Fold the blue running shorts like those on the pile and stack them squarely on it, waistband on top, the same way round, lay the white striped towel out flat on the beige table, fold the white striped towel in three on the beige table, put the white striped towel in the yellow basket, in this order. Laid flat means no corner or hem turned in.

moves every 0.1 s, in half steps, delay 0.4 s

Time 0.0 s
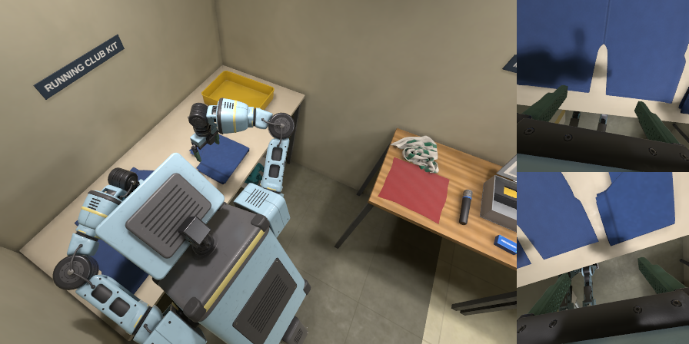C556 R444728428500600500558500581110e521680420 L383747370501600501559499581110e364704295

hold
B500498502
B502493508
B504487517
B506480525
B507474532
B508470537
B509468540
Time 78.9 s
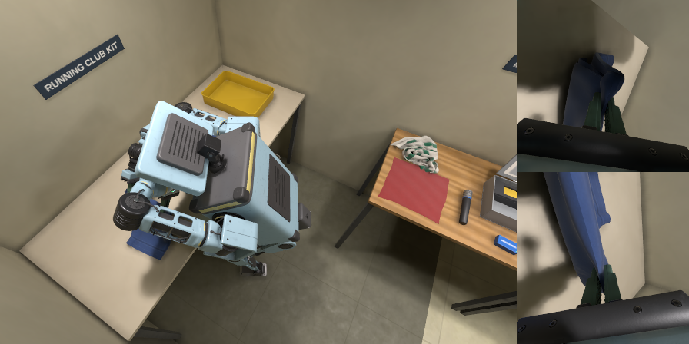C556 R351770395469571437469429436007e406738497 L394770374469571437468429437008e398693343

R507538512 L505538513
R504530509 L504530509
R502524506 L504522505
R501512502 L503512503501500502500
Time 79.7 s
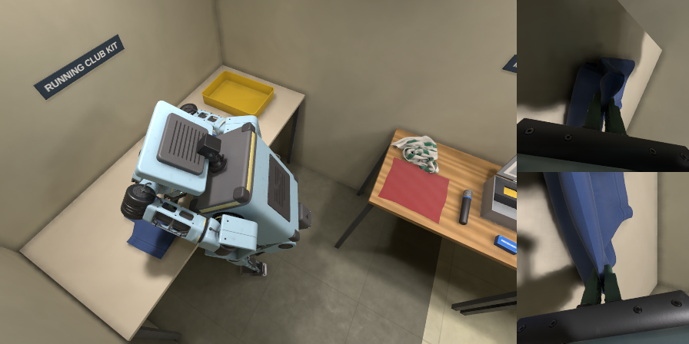C556 R354784401469571437469429436007e410745503 L397783380469571437468429437008e396701353

B498496500
B494491499
B489484498
B484478497
B481473497
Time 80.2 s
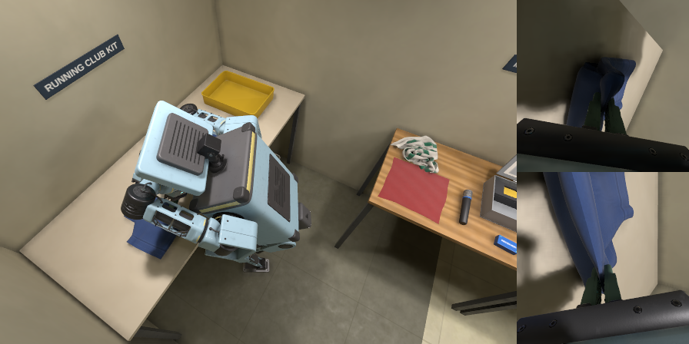C556 R354784401469571437469430436007e410745503 L397784380469571437468429437008e396702353

B479469497
B478467496
B478466496
B478466496
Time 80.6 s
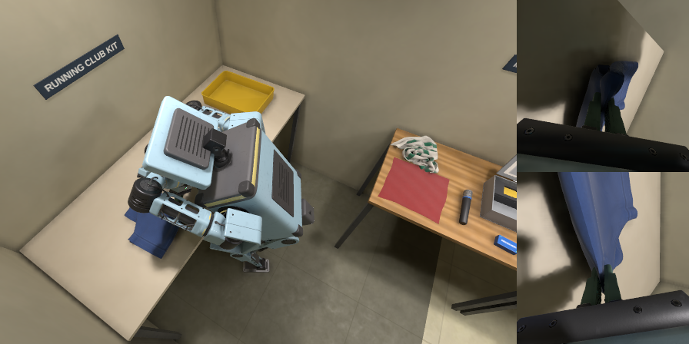C556 R361784411468571437468430437007e418745512 L404784389468571437468430437008e403702363

B479468497
B481472497
L499500498 B484477497
B488482498
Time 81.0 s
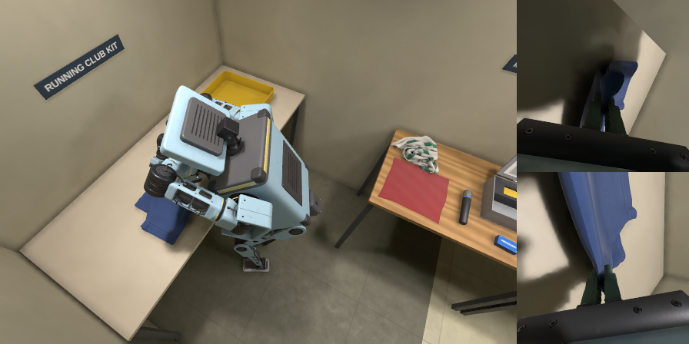C556 R371784425467571437468429437007e427745524 L413784403468571437467429437008e411702374

B492488499
B496494499
hold
hold
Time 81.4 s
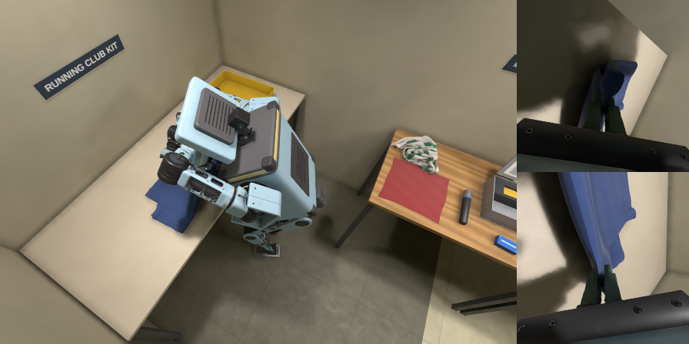C556 R380784437467571438467429437007e437745536 L422784415467571438467429438008e420702387

B499499500
B498497500
B497496500
B497496499
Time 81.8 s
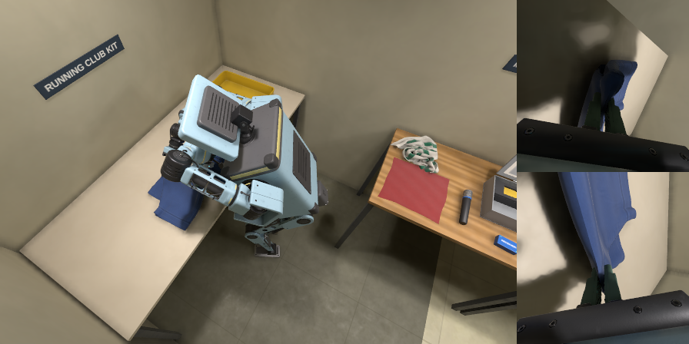C556 R381784439467571438467429437007e440745540 L424784417467571438467429438008e422702390

B497495499
B496494500
B496494500
B496494499
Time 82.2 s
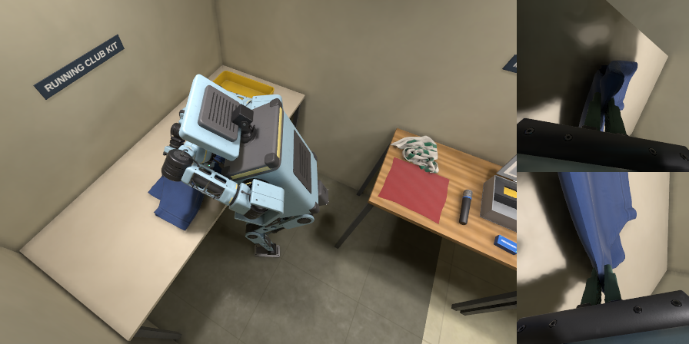C556 R383784441467571438467429437007e441745541 L425784419467571438466429438008e423702392

B495493499
B495492499
B495492499
B495492499
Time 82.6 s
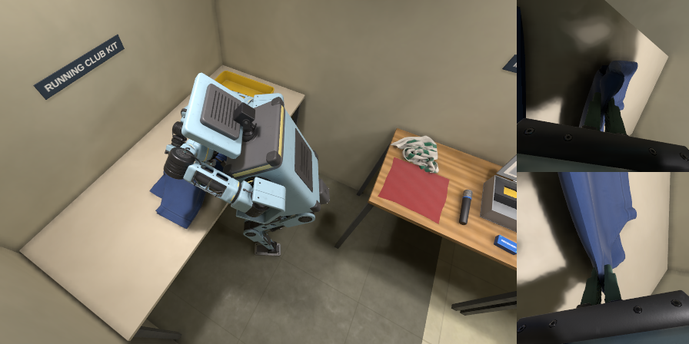C556 R384784443467571438467429437007e443745543 L426784421467571438466429438008e425702393

B494492499
B494491499
B494491499
B494491499
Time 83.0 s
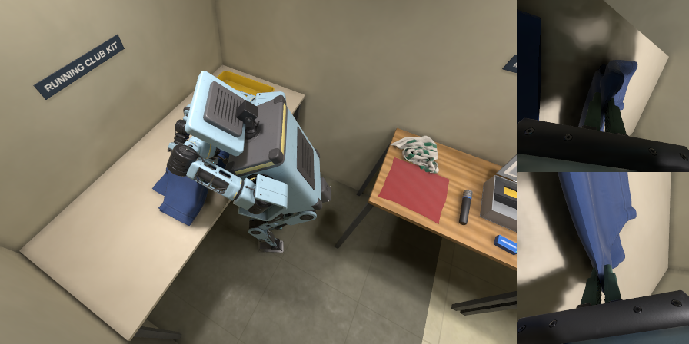C556 R387784447466571438466429438007e446745547 L429784425466571438466429438008e428702398

B494491499
B494491499
B494492499
B494492499
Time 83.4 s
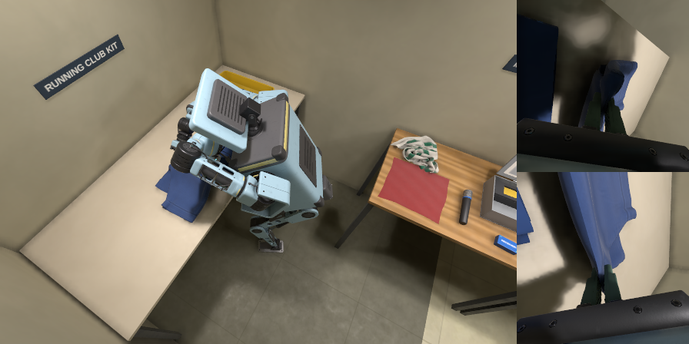C556 R390784451466571438466429438007e449745550 L432784428466571438466429438008e430702401

B495492499
B495492499
B495492499
B495493499
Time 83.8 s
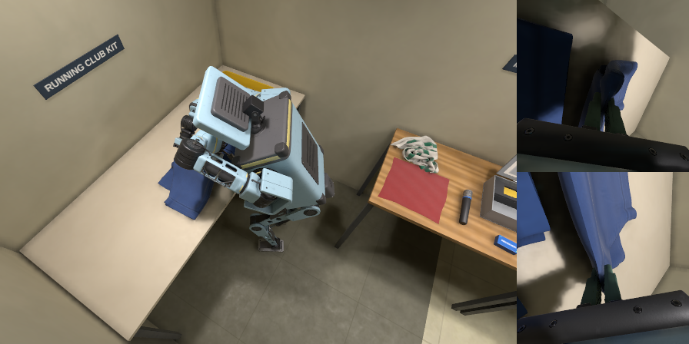C556 R393784455466571438466429438007e453745554 L435784432466571438466429438008e433702405

B496494499
B496494500
B496494500
B497495499
